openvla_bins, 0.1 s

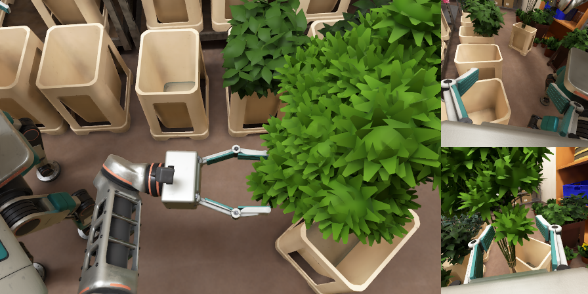R 76 66 576, 100 2 -1, -2 92 -40, 93. L -649 -335 877, 85 47 23, -37 86 -36, 144. Camera 1237, -3 -40 -92

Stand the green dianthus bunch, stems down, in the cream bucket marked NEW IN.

139 138 126 128 128 128 137 128 128 128 128 128 128 255
